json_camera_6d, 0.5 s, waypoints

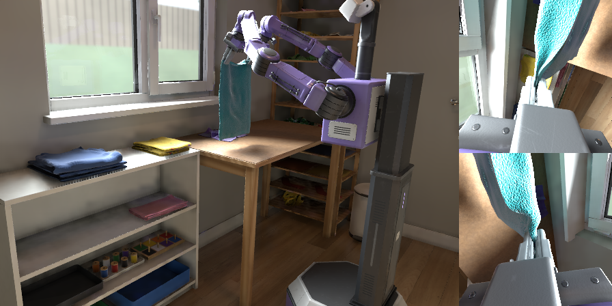R 104 -469 1902, -44 72 53, -65 -67 37, 7. L -17 -435 1752, -45 72 53, 65 67 -37, 7. Base. Camera 1243, 3 -97 -25
{"right": {"position": [0.104, -0.469, 1.902], "rotation": [-0.621, 0.179, -0.764, -0.646, -0.668, 0.369], "gripper": 0.007}, "left": {"position": [-0.017, -0.435, 1.752], "rotation": [0.617, -0.179, 0.766, 0.648, 0.668, -0.366], "gripper": 0.007}, "base": [0.000, 0.000, 0.000]}

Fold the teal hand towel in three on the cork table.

{"right": {"position": [0.104, -0.461, 1.904], "rotation": [-0.621, 0.179, -0.764, -0.647, -0.668, 0.369], "gripper": 0.006}, "left": {"position": [-0.017, -0.427, 1.753], "rotation": [0.618, -0.179, 0.766, 0.647, 0.669, -0.366], "gripper": 0.007}, "base": [0.000, 0.000, 0.001]}
